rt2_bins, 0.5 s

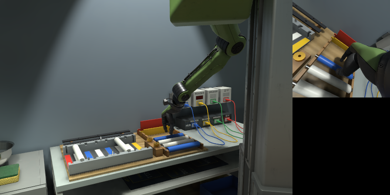R 202 -517 65, -3 5 -100, 59 -81 -6, 17, tips 15 25 125, 15 70 126, 6 44 74, -10 40 66. Base. Camera 66 615 437, 21 -96 -18, -98 -20 -3

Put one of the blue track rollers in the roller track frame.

0 128 130 109 128 130 128 207 128 128 128 128 128 127 128 128 128 128 128 128 128 128 128
